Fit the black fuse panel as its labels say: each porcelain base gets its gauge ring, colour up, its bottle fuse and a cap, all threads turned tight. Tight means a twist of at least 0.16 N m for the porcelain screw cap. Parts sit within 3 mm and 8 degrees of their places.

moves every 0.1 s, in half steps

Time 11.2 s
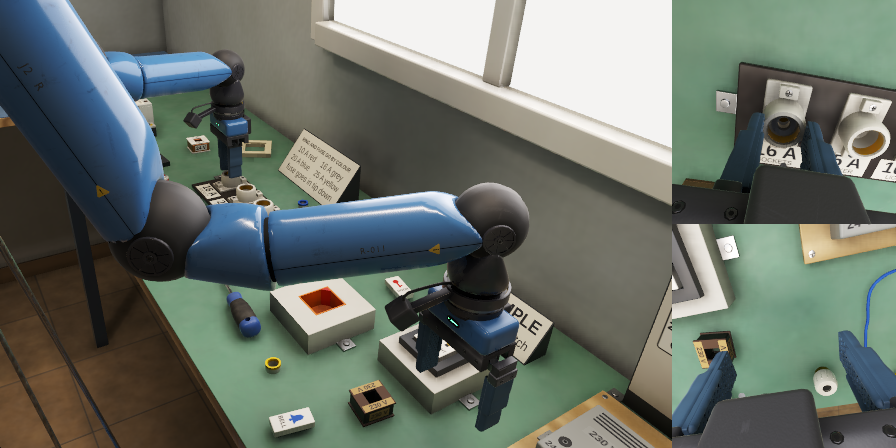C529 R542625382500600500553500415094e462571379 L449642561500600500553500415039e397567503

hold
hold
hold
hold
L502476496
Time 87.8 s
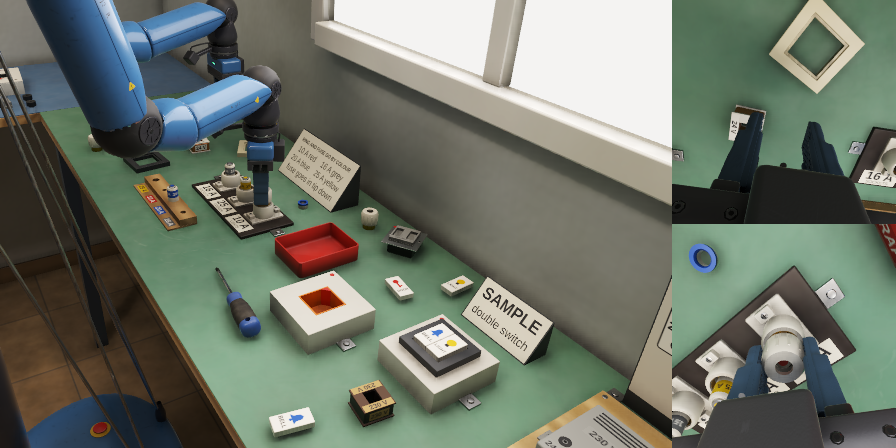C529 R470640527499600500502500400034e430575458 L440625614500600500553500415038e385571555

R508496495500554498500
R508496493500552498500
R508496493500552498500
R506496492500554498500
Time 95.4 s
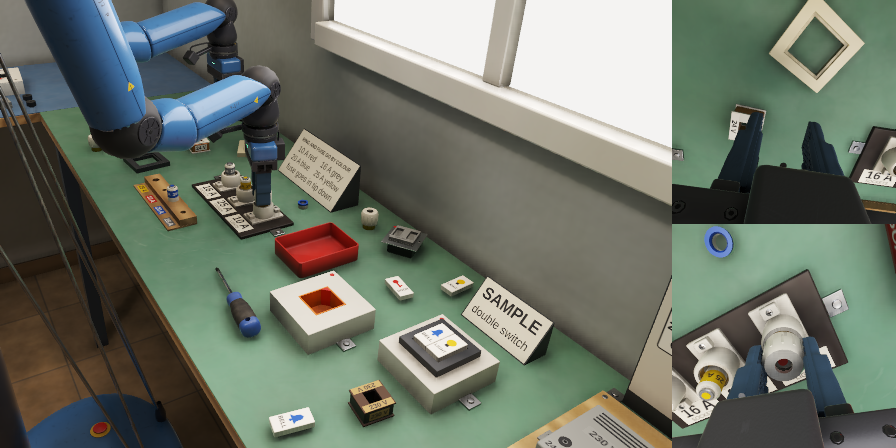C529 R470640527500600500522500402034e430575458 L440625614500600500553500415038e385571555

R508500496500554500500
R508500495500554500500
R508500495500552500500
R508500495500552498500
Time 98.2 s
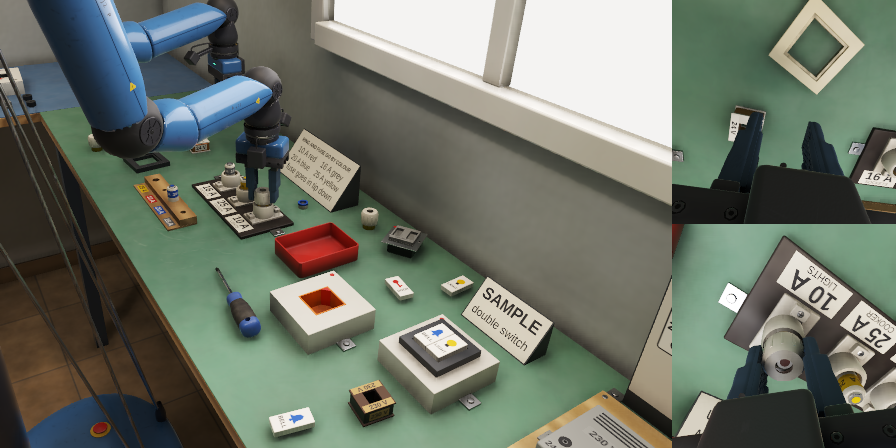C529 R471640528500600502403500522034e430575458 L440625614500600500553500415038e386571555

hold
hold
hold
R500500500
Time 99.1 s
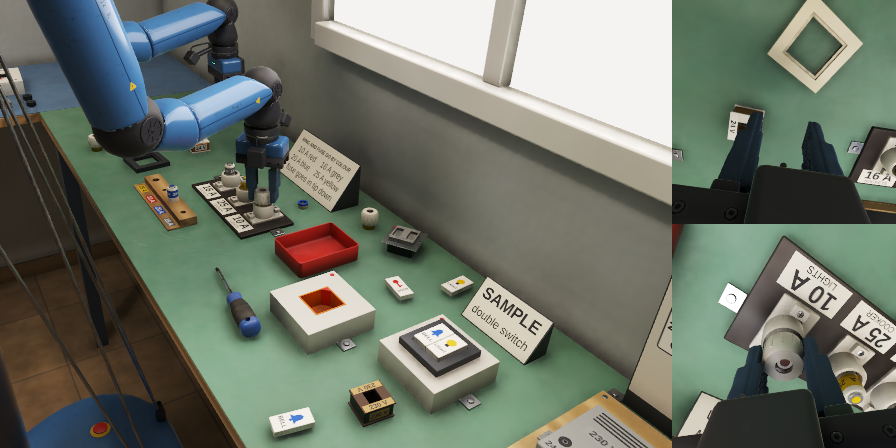C529 R471640528500600502403500523034e430575459 L440625614500600500553500415038e386571555

hold
hold
hold
R500498494498478500500
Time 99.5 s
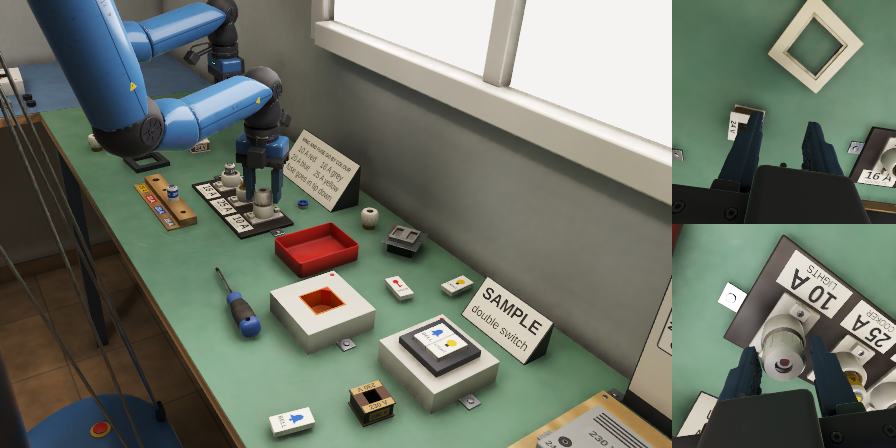C529 R471641528500600502403500523045e430575459 L440625614500600500553500415038e386571555

R499498488496444500500
R499500490498416500500
R500500496500398500500
R500498498500390500500
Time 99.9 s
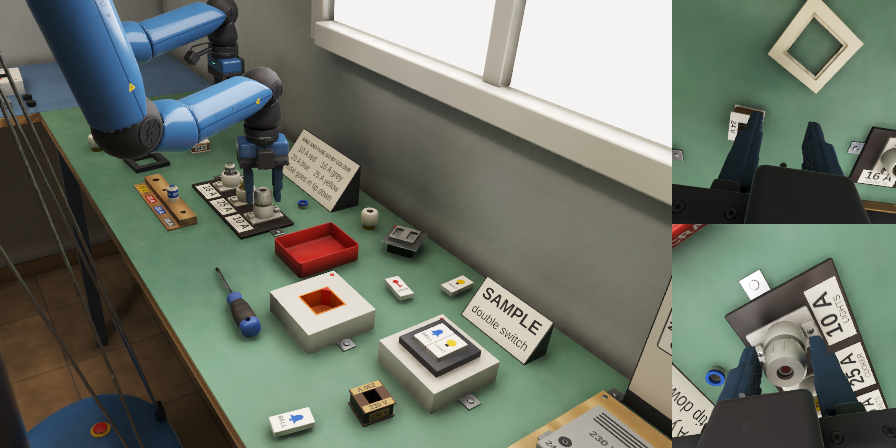C529 R471640527500600500407500464045e430575458 L440625614500600500553500415038e386571555

R500498500500386500500
R500500500500386500500
R500500500500386500500
R500500500500386500500
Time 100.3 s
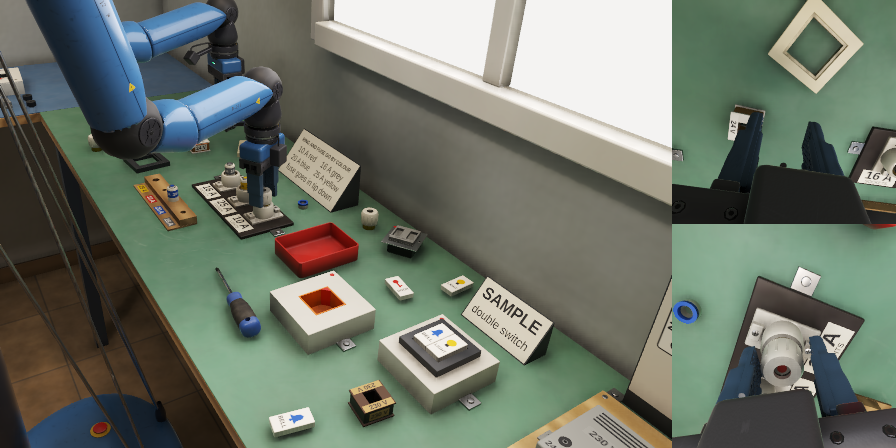C529 R471640526500600500468500405045e430575458 L440625614500600500553500415038e386571555

R498500500500386500500
R500498500500386500500
R500498500500386500500
R500500500500386500500
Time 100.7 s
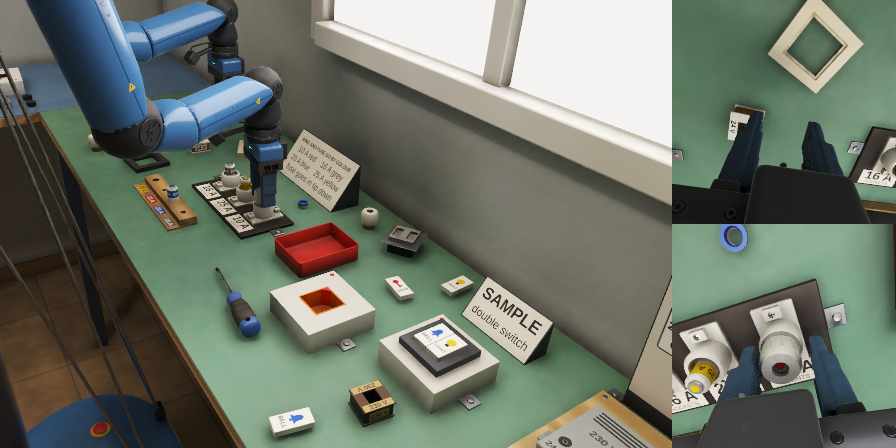C529 R471640527500600500553500415045e430575458 L440625614500600500553500415038e385571555

R500500500498386500500
R500500500500386500500
R500500500500386500460
R500500498500418498460
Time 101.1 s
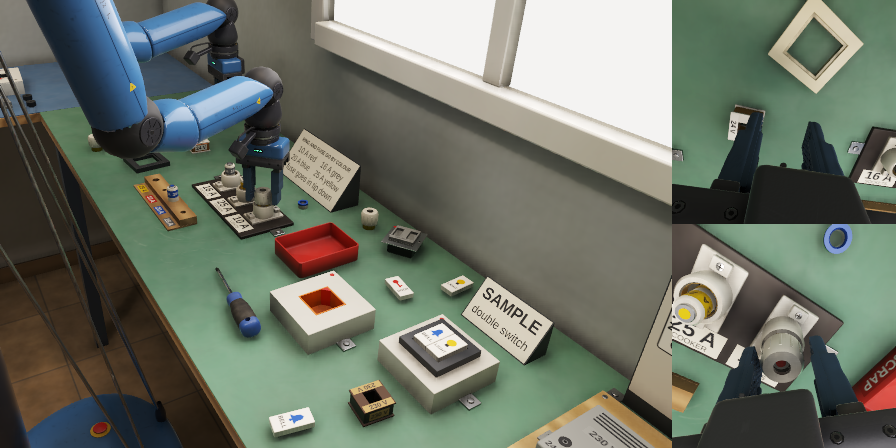C529 R471641527500600500599500487045e430575458 L440625614500600500553500415038e386571555

R498498500500464500460
hold
R502498500500500500465
hold
hold
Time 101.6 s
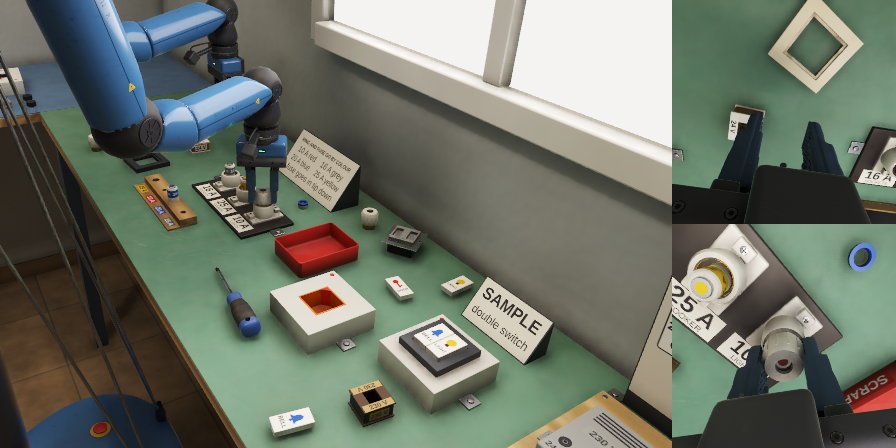C529 R471641526500600500600500503034e430575458 L440625614500600500553500415038e385571555

hold
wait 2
R500498500500522500500
R500498500500546500500
R502498500500552500500
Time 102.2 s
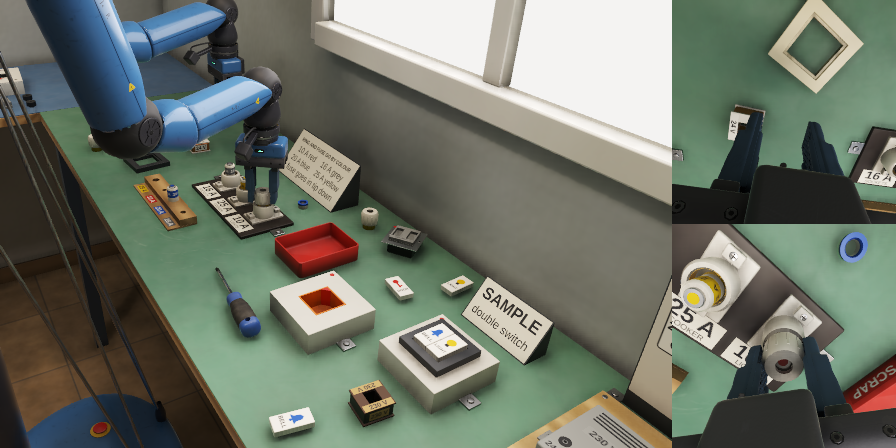C529 R471641526500600500599500485034e430575458 L440625614500600500553500415038e385571555

R502498500500552500500
R502498500500554500500
R504498500500550500500
R504498500500538500500
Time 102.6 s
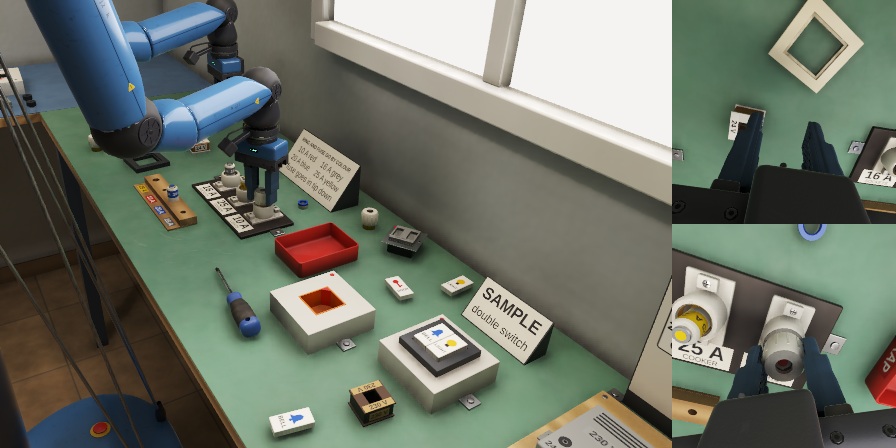C529 R470641527500600500586500449034e430575458 L440625614500600500553500415038e385571555

R504498500500526500500
R504498498500520500500
R504498498500518500500
R504498498500518500500
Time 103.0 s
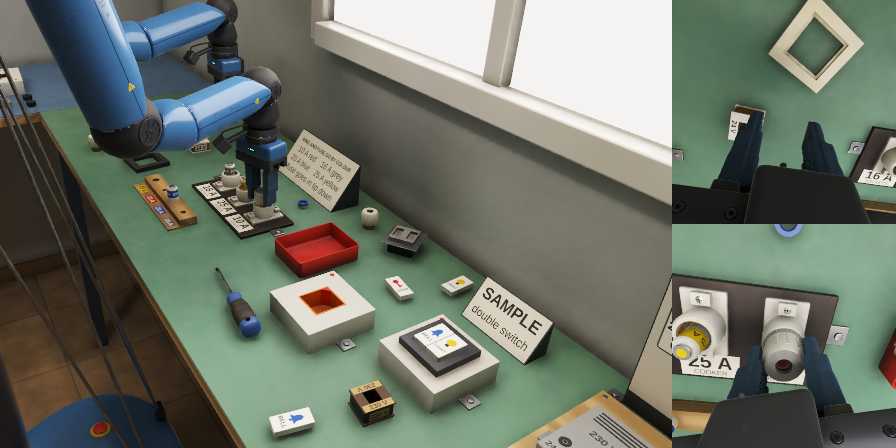C529 R470641527500600500576500435034e430575458 L440625614500600500553500415038e385571555

R506498498500518500500
R506498498500516500500
R506498498500518500500
R506498498500518500500
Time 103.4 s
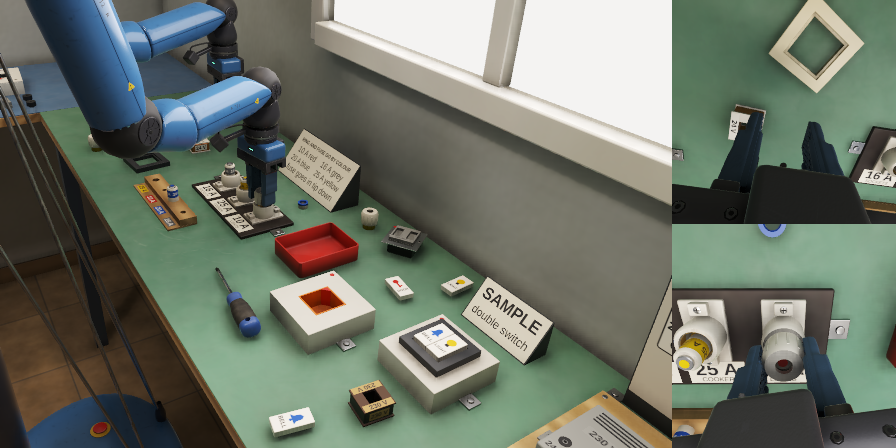C529 R470641527500600500567500426034e430575458 L440625614500600500553500415038e385571555

R506498498500518500500
R506498498500518500500
R506498498500520500500
R506498498500532500500
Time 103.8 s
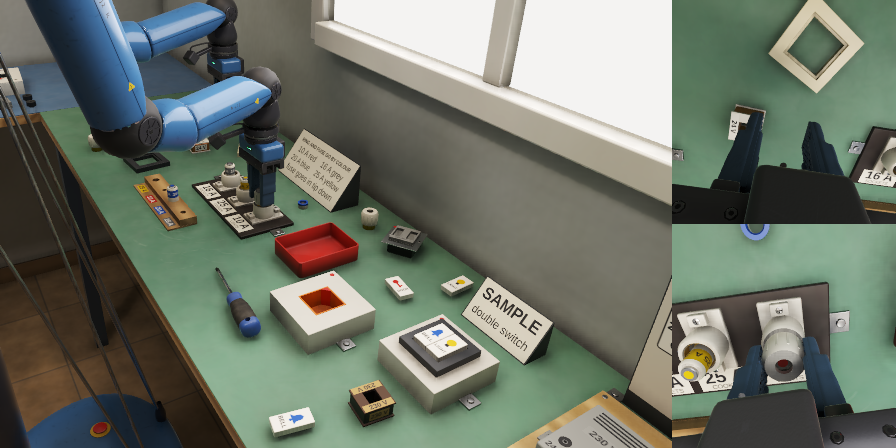C529 R470641527500600500558500418034e430575458 L440625614500600500553500415038e385571555

R506498496500546500500
R506498496500552500500
R506498496500552500500
R506498496500540498500
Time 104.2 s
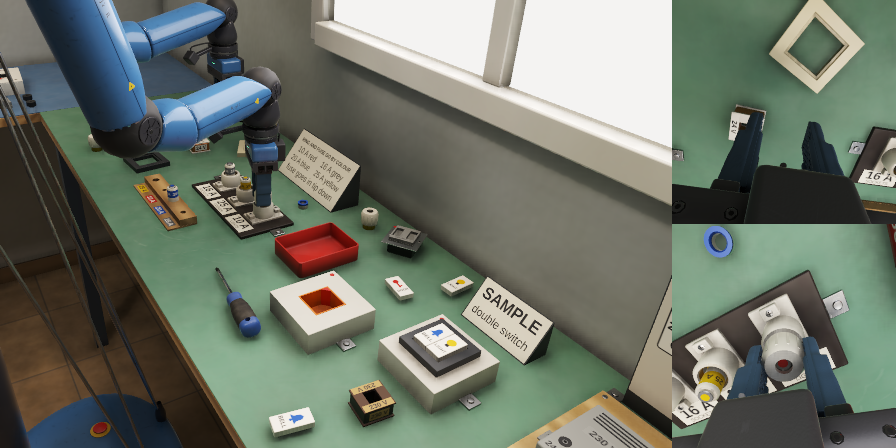C529 R470641527499600500523500403034e430575458 L440625614500600500553500415038e385571555

R508498496500524498500
R508498495500518500500
R508498495500518498500
R508498495500520498500
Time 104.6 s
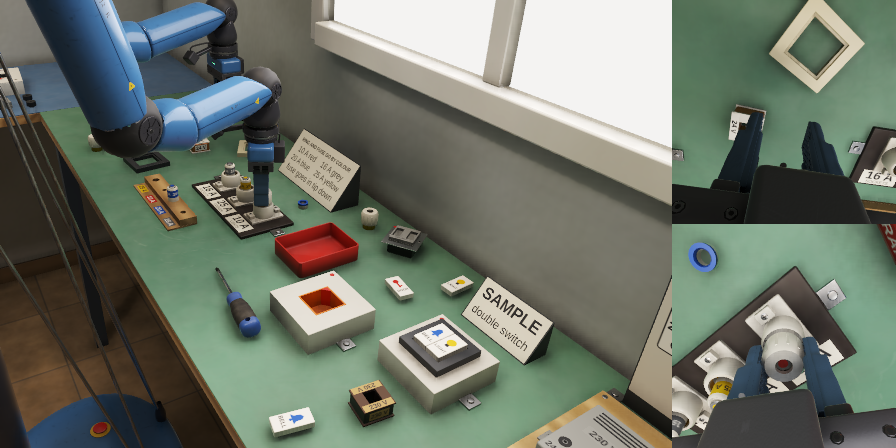C529 R470641527499600500507500400034e430575458 L439625614500600500553500415038e385571555

R508498495500522498500
R508498495500532498500
R508498495500544498500
R508498493500538498500
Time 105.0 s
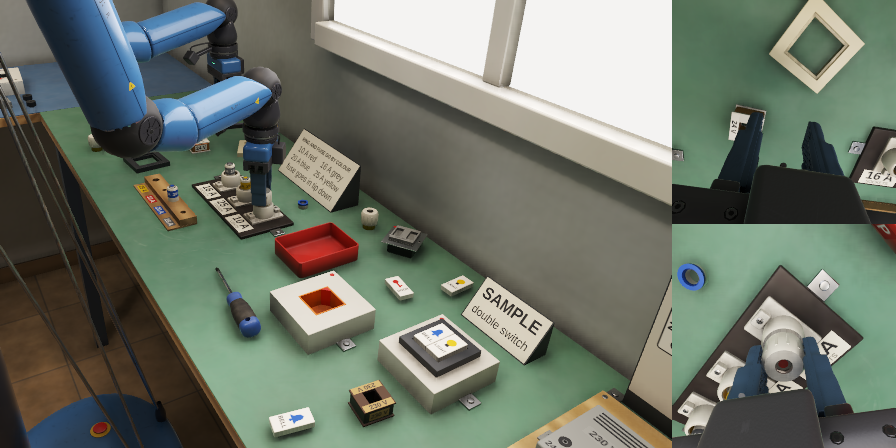C529 R470641527499600500483500402034e430575458 L440625614500600500553500415038e385571555

R506498492498524498500
R506498492498520498500
R506498492500518498500
R506498492498518498500
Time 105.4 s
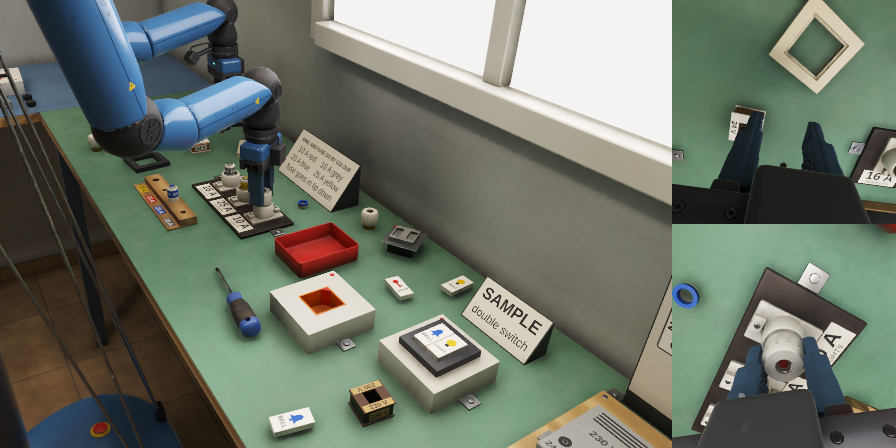C529 R470641528499600500467500406034e430575458 L440625614500600500553500415038e386571555

R506498492498520498500
R507498490498534498500
R507498490498546500500
R507498490498552500500
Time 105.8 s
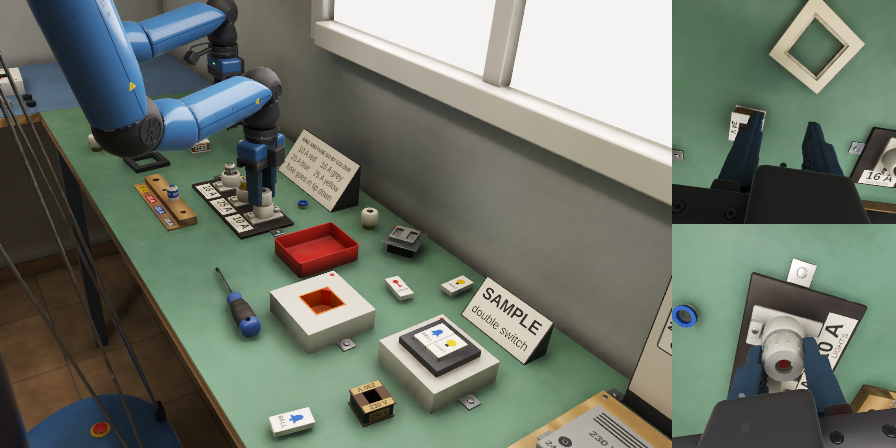C529 R470641528499600501445500416034e430575458 L440625614500600500553500415038e385571555

R507498490498554498500
R507498490498554498500
R507498488498550500500
R505498488498530500500
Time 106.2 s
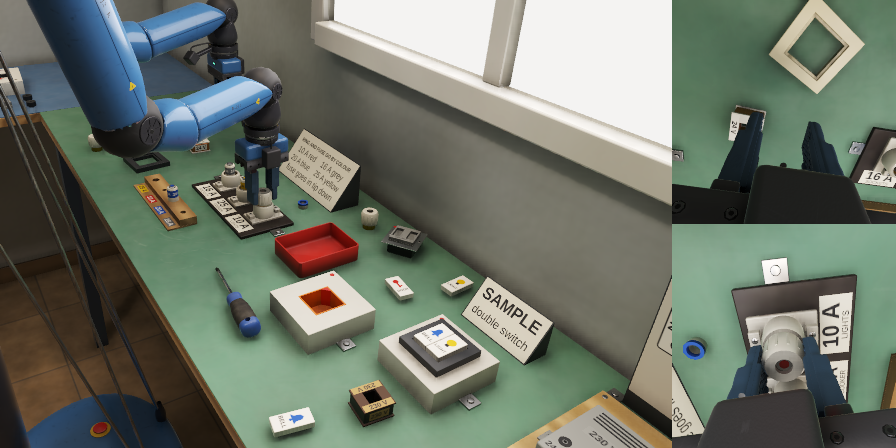C529 R470641528499600501417500444034e430575458 L440625614500600500553500415038e385571555

hold
hold
R500498496500500500500
hold
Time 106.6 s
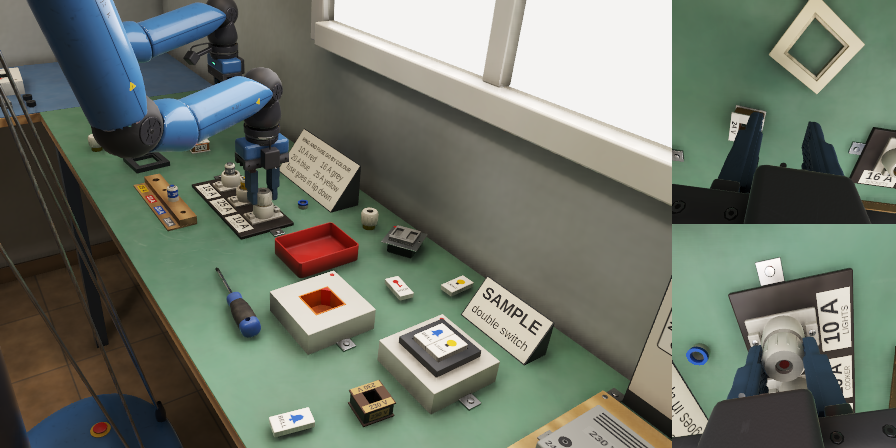C529 R470641528499600501415500448034e430575458 L440625614500600500553500415038e386571555

hold
hold
R500500500
hold
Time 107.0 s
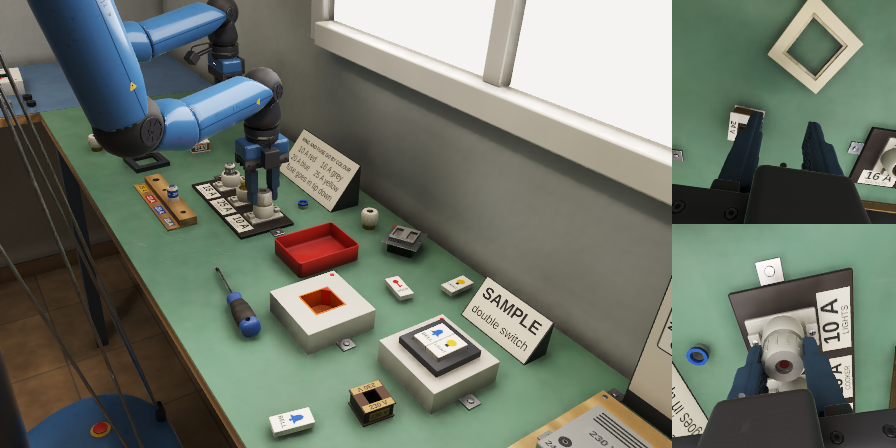C529 R470641528499600501415500448034e431575458 L440625614500600500553500415038e386571555

hold
hold
R500500500500500500519
hold
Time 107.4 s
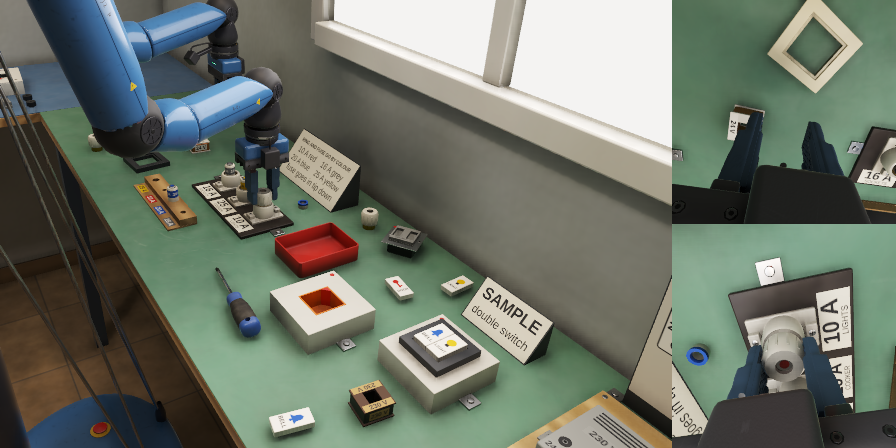C529 R470641528499600501415500448034e431575459 L440625614500600500553500415038e386571555

hold
hold
hold
hold
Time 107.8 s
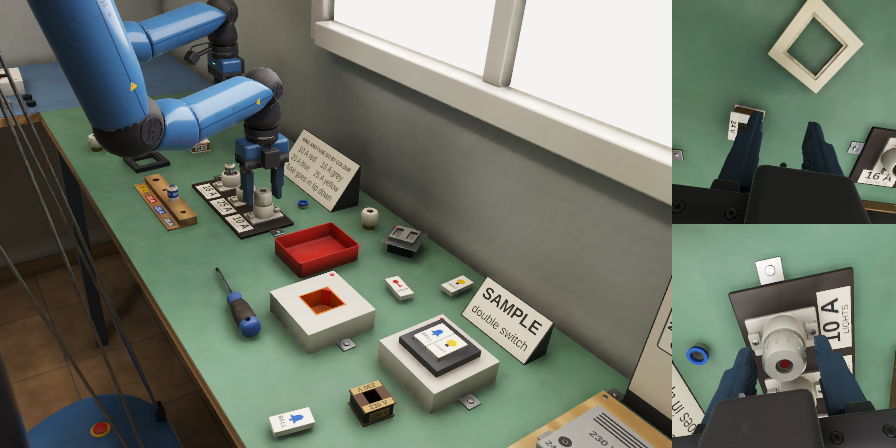C529 R470641528499600501415500448053e431575459 L440625614500600500553500415038e385571555

hold
R498498498
hold
hold
hold
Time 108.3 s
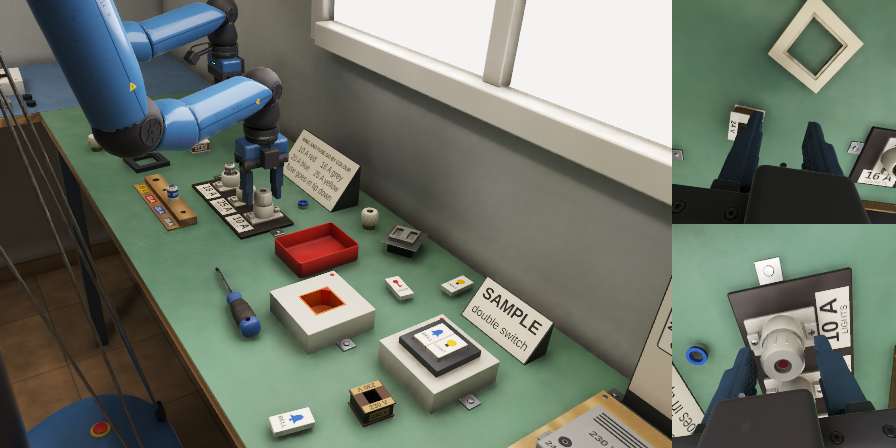C529 R470641528499600501415500448053e430575458 L440625614500600500553500415038e386571555

R504476494496502498500
R509452489496496498500
R527454490498464500500
R549468491500430500500
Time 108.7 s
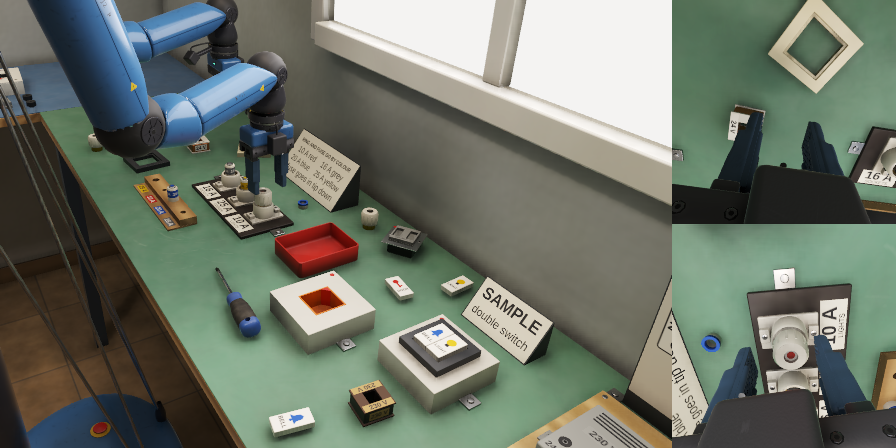C529 R475632526500600500426500432053e431575458 L440625614500600500553500415038e386571555

R564482494500412500500
R572494494500402500500
R574500495500398500500
R572500494500398498500
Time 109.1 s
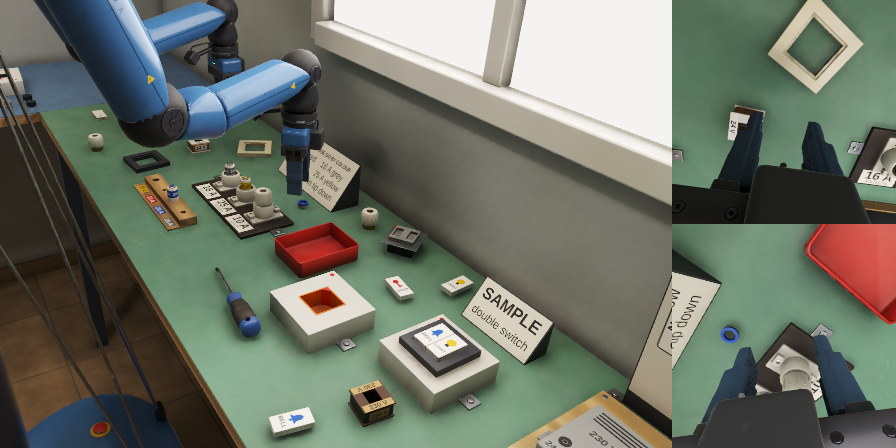C529 R491631525500600500492500400053e439572462 L440625614500600500553500415038e385571555

R571498492500398498500
R573498492500402498500
R579498493502420494500
R587500493507444490500
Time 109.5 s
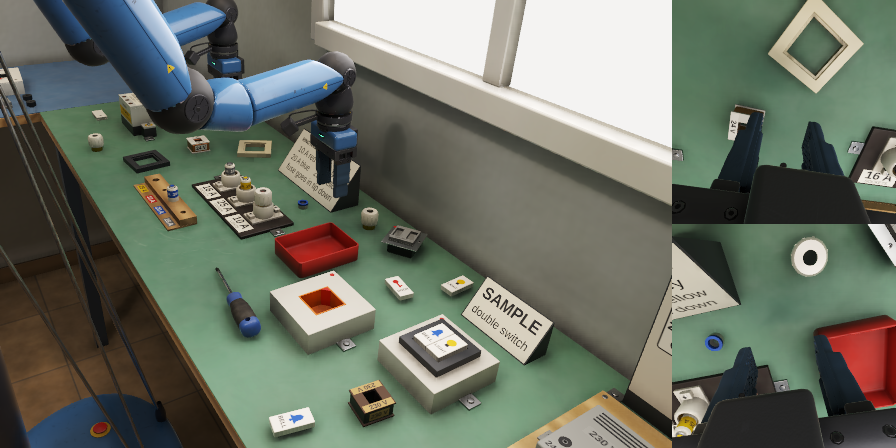C529 R508631523502600502555500417053e448568466 L440625614500600500553500415038e385571555

R595506494509470487500
R595510494509490487500
R570520494507498488500
R542526497
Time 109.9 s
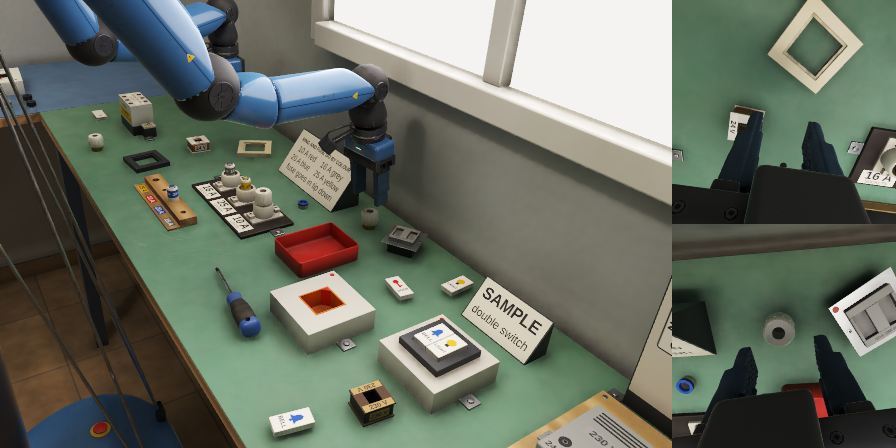C529 R526635521510599508563500422053e457563468 L440625614500600500553500415038e385571555

R518516499502502496500
R504504500
hold
hold
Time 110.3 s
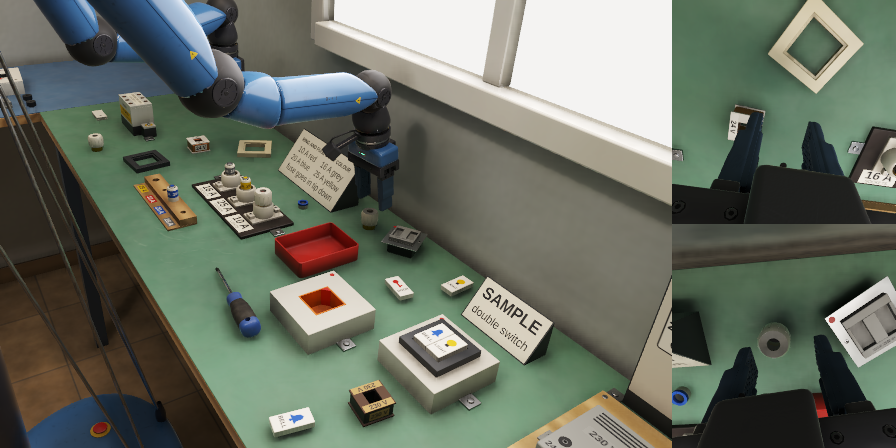C529 R527636522511599509562500421053e459562468 L440625614500600500553500415038e386571555

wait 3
R500500500
hold
hold
R494516508500498500500
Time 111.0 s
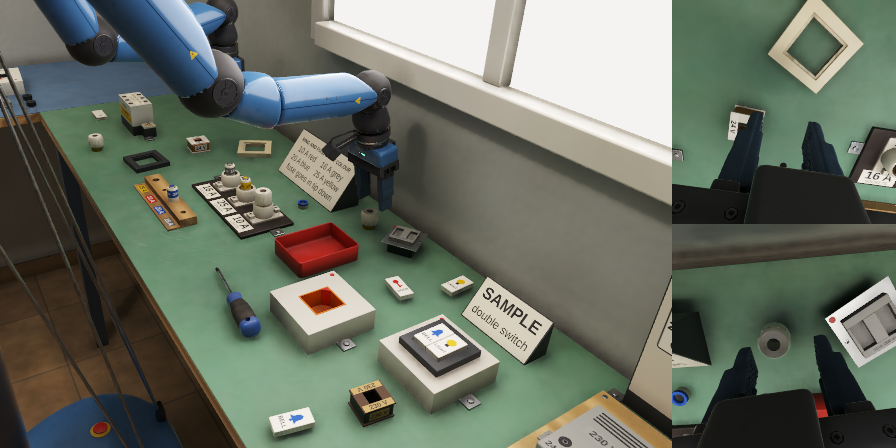C529 R527637522511599509562500422053e459562468 L440625614500600500553500415038e386571555

R489532515
R493540514502498498500
R500540506504498496500
R500532500504500494500
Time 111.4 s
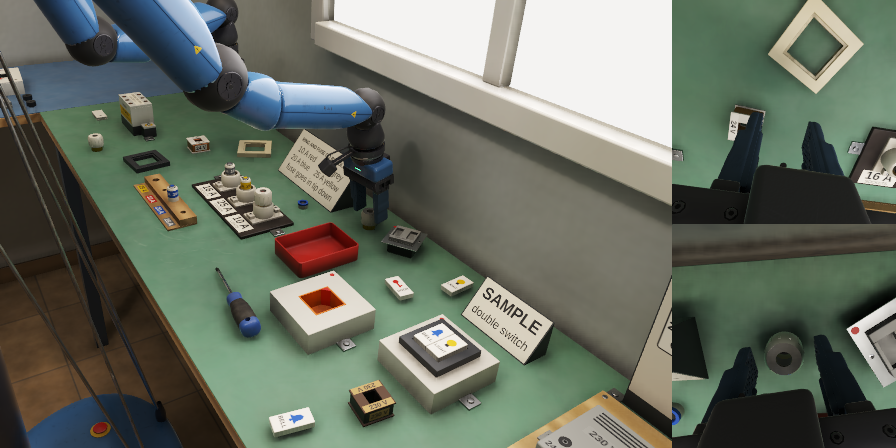C529 R526646524513599511563500422053e460561470 L440625614500600500553500415038e386571555

R500518500504500494500
R498508500
hold
hold
R500500500500500500460
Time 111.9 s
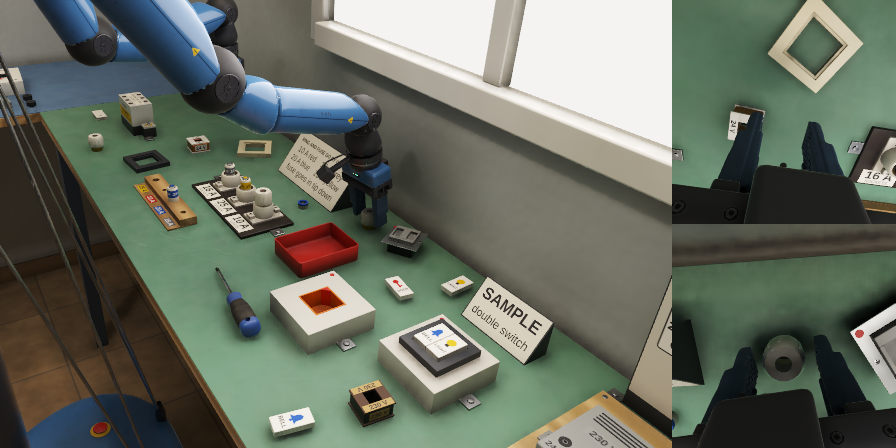C529 R526647524515598512563500422053e459561470 L440625614500600500553500415038e386571555

R500500500500500500460
R500498500500500500460
R500498500500500500460
R500500500500500500463
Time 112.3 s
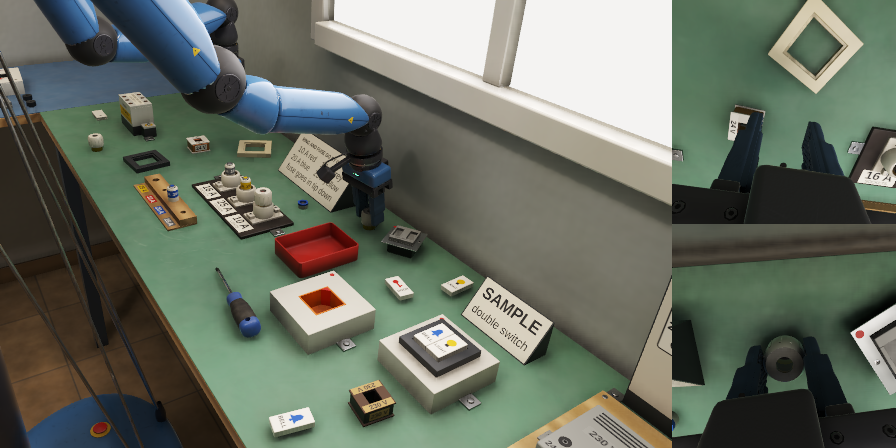C529 R526647524515598512563500423035e459561470 L440625614500600500553500415038e386571555

hold
hold
hold
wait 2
R500474500
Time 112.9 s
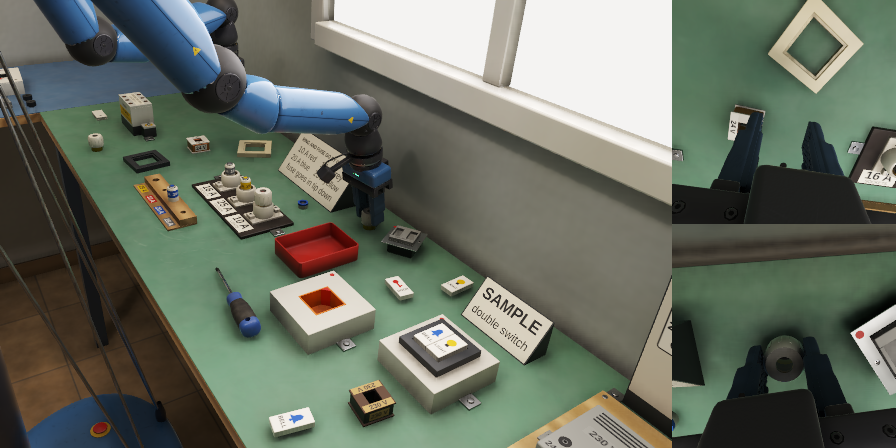C529 R526647524515598512563500422035e459561470 L440625614500600500553500415038e386571555

R498444500
R488418503
R474406506
R447418515502500502500
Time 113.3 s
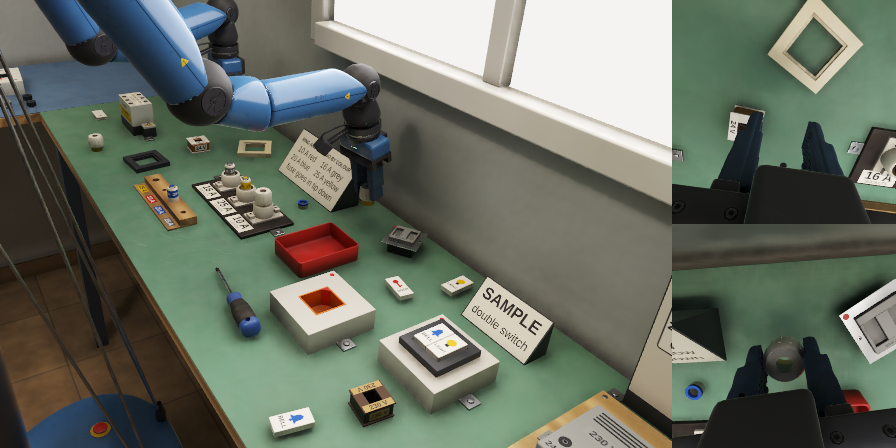C529 R523631525515598512563500423035e453566467 L440625614500600500553500415038e386571555

R422438523502498502500
R404466530500490502500
R396488532500480500500
R394498532500472500500
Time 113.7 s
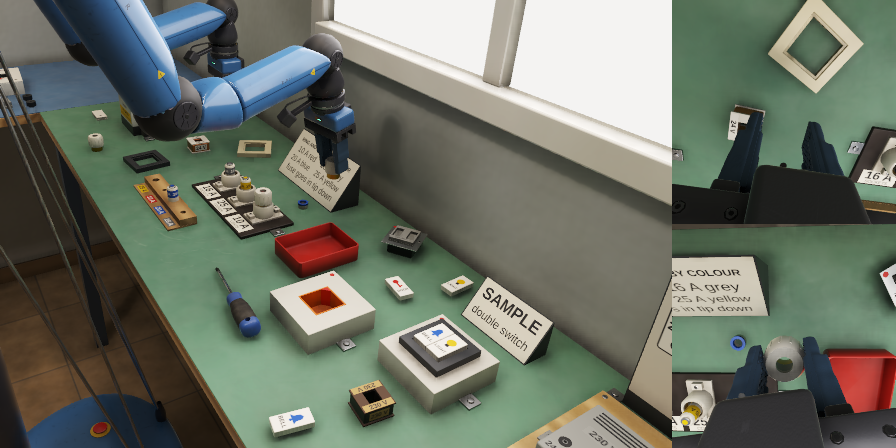C529 R503622531514598514569501428035e442571464 L440625614500600500553500415038e386571555

R396500532500468500500
R394500532500468500500
R394502532498468500500
R394502532498468500500
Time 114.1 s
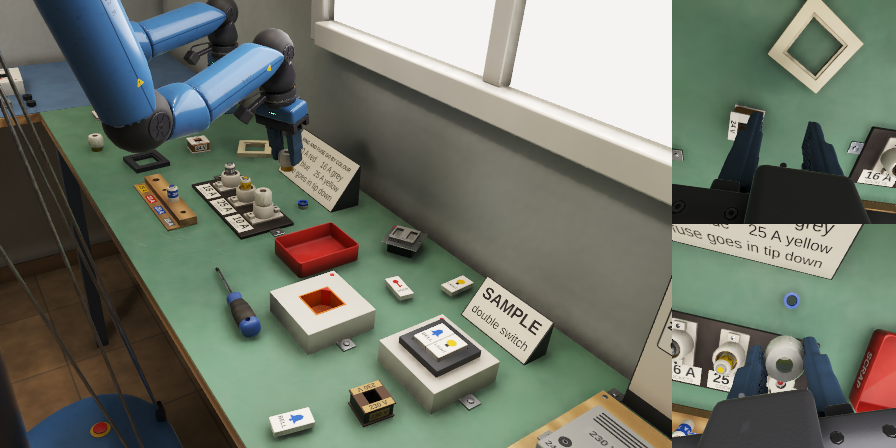C529 R480622538511598516585500447035e432574461 L440625614500600500553500415038e386571555

R398500532500470500500
R418500525500478502500
R443498517500486502500
R469500508
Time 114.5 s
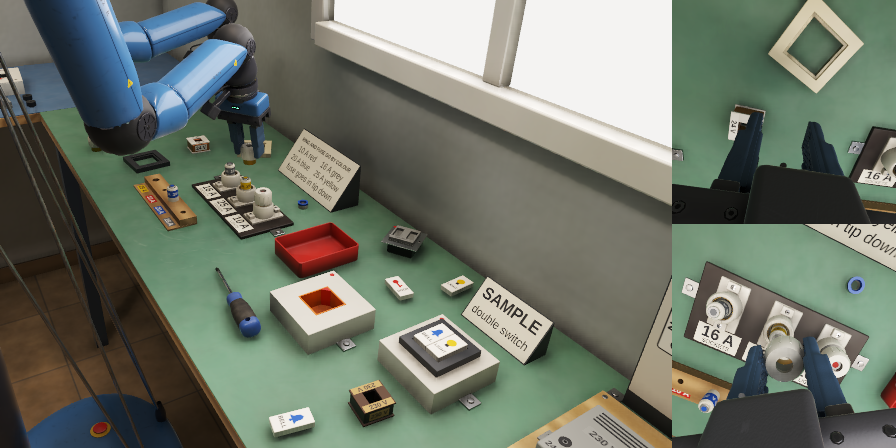C529 R461622544508598517593499462035e427575460 L440625614500600500553500415038e386571555

hold
hold
hold
R500516500
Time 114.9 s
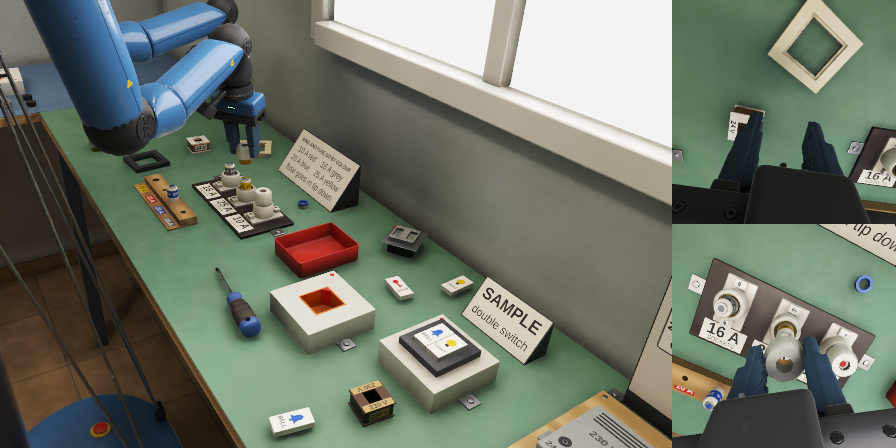C529 R460622544507598517593500463035e427575460 L440625614500600500553500415038e386571555

R500534502
R500538500
R500534500502500500500
R500530498
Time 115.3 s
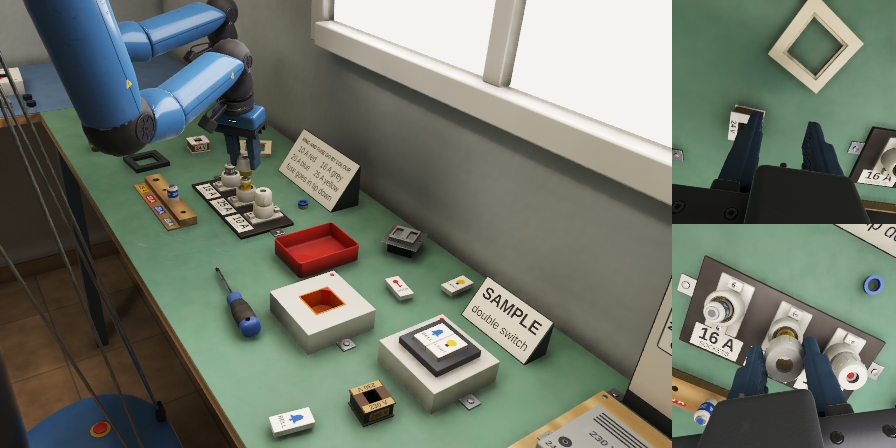C529 R460630545507598518593500463035e427575460 L440625614500600500553500415038e385571555

R500526498
R500524500
R500522500
R500518500
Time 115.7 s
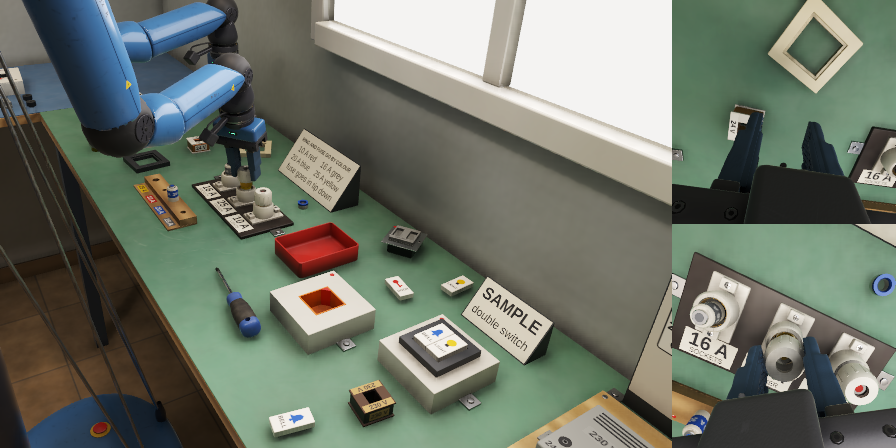C529 R461636544507598518593500463035e427575460 L440625614500600500553500415038e386571555

R500514500
hold
hold
hold
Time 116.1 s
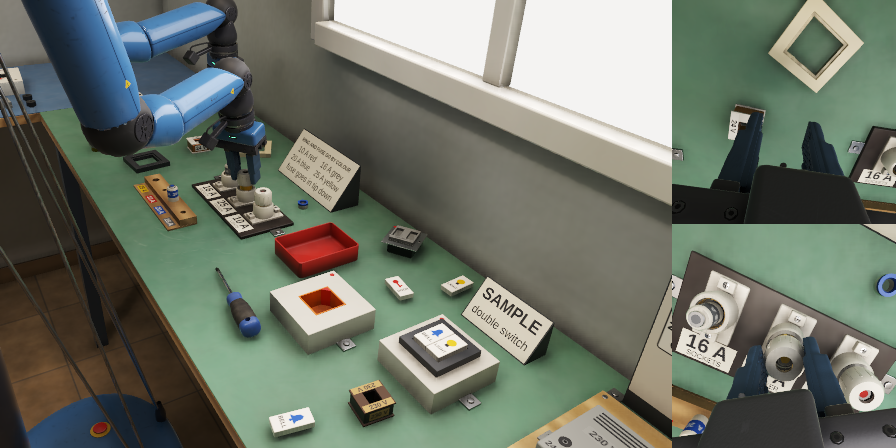C529 R460638545507598518593500463035e427575460 L440625614500600500553500415038e385571555

R502500500
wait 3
R502500500500500500516
hold
hold
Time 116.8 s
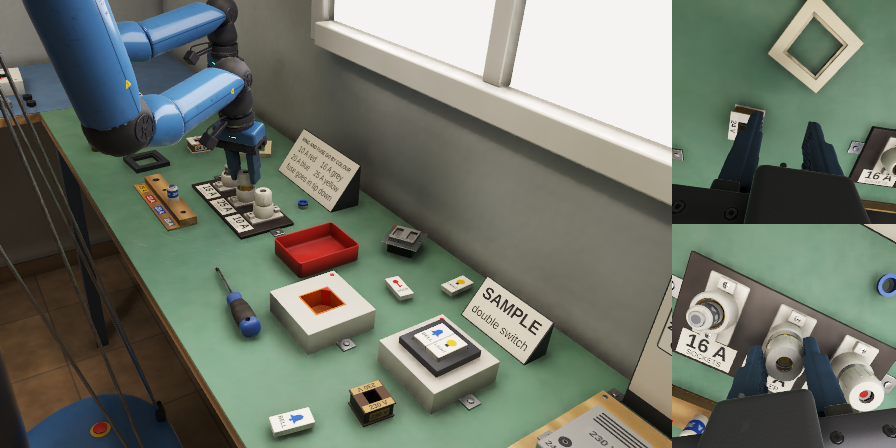C529 R460638545507598518593500463041e427575460 L440625614500600500553500415038e385571555

hold
hold
hold
R498498500500498500500
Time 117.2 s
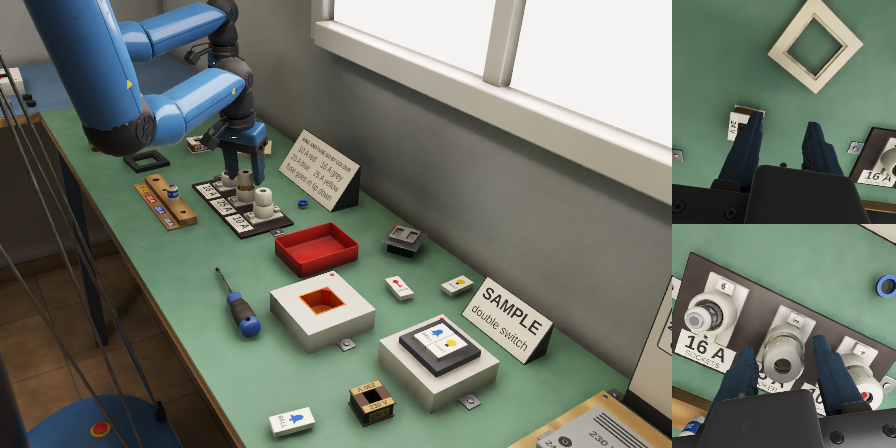C529 R461638545507598518593500463051e427575460 L440625614500600500553500415038e386571555

R498500498492464496500
R500502496482422493500
R500500498480400493500
R500498500480396495500
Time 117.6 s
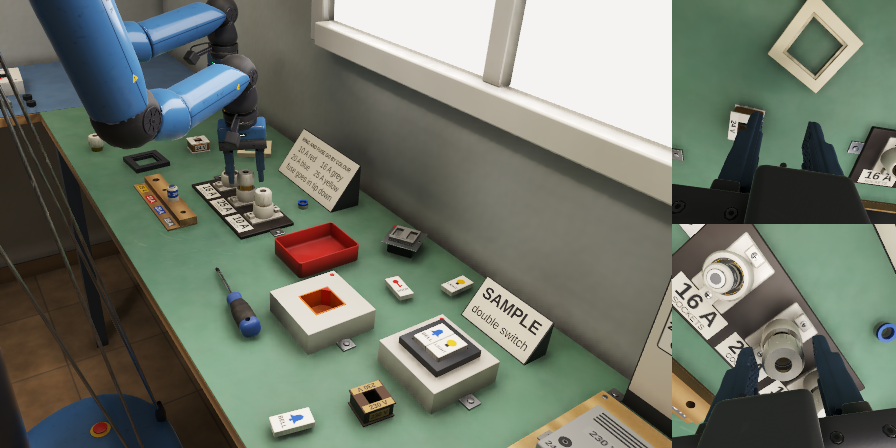C529 R460638544503600509597495522051e428574464 L440625614500600500553500415038e386571555

R498498498482396499500
R498498498484396501500
R500498498490394501500
R500498500496394500500
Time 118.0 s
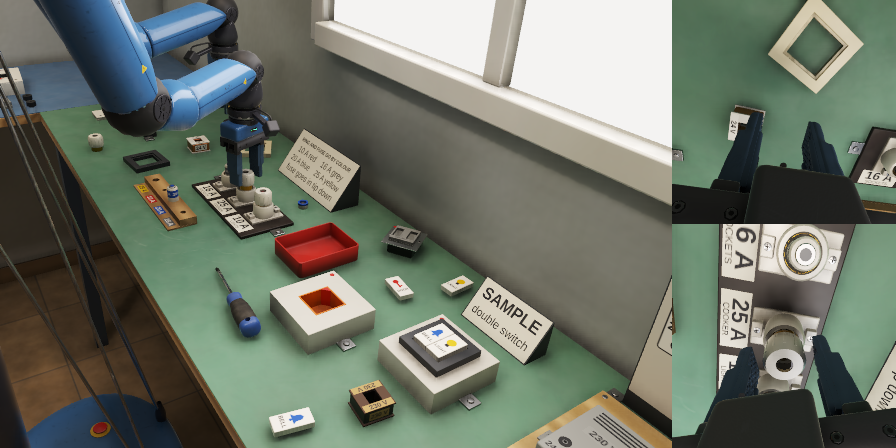C529 R460638544500600500551500586051e431571470 L440625614500600500553500415038e385571555

R500498500500396500500
R500500498500396500500
R500500498500396500500
R500500500500394500500
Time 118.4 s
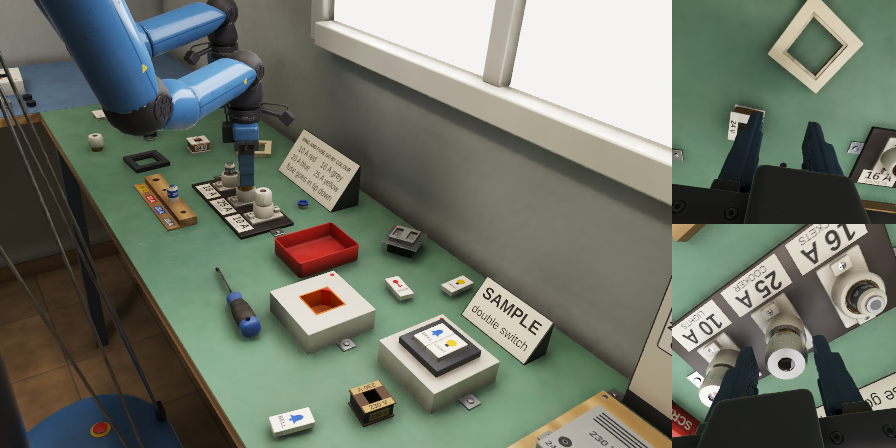C529 R460638544500600500473500596051e431571470 L440625614500600500553500415038e385571555

R500500500500394500500
R500500500500398500460
R498500500500432500460
R498500500500474500460
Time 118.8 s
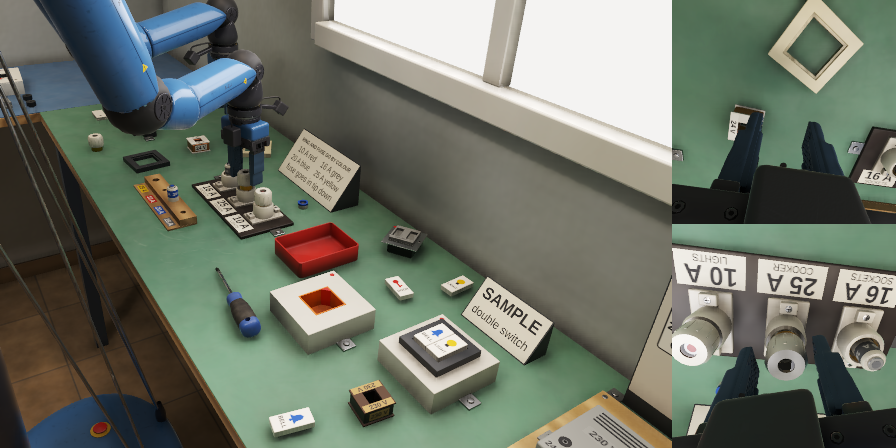C529 R460638544500600499423500563051e431571470 L440625614500600500553500415038e386571555

hold
hold
R500498500500500500463
R502498498
R502500498
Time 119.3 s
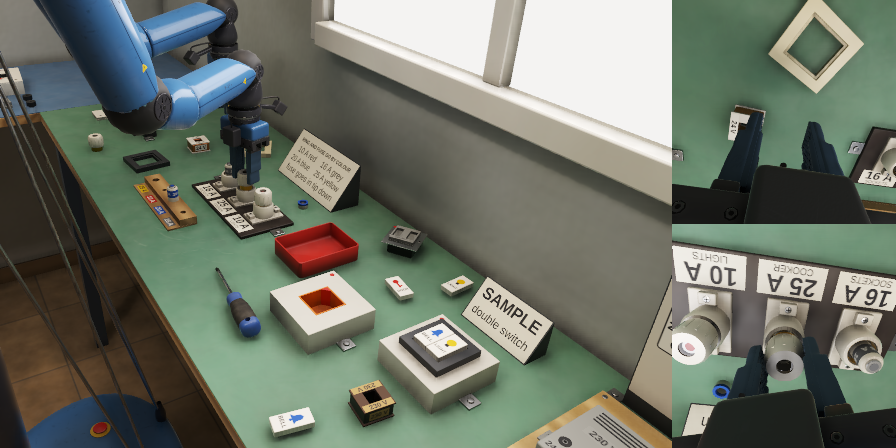C529 R460638544500600499422500563034e431571470 L440625614500600500553500415038e385571555

R502502498
hold
hold
R502502498500534500500
